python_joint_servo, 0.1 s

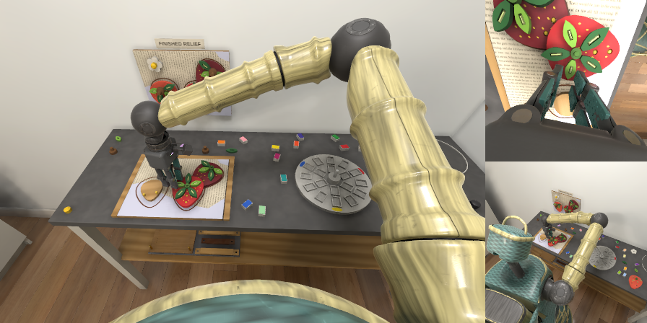R joints 106 13 71 107 101 71 22, 613 149 59, 0 0 -100, -92 38 -1, 23. Torso joints 561. Base. Head -8 46. Camera 130 -11 611, 69 -10 -72, -14 -99 0
arm.servo_j([1.853, 0.228, 1.232, 1.860, 1.763, 1.242, 0.376])
arm.gripper.move(0.023)
torso.move(0.561)
base.move(0.000, 0.000, 0.000)
head.move(-0.138, 0.802)

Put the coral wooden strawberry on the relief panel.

arm.servo_j([1.881, 0.237, 1.255, 1.864, 1.797, 1.266, 0.358])
arm.gripper.move(0.063)
